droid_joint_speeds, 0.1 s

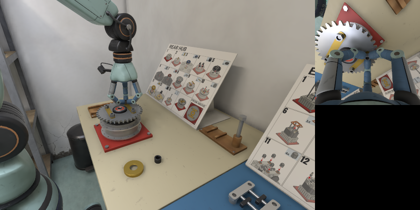R joints -8 -12 122 -2 58 1, 312 43 93, 0 0 -100, 99 13 0, 9, tips 0 -13 132, 11 6 132, -11 6 132. Torso joints 126. Base. Camera 108 -483 345, 49 76 -42, 84 -54 1

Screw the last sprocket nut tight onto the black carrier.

[0.00, 0.00, 0.00, 0.01, 0.03, 2.08, 1.00, 0.000, 0.000, 0.000, 0.000, 0.000, 0.000, 0.000, 0.000, 0.000, 0.000, 0.000, 0.000, 0.00]
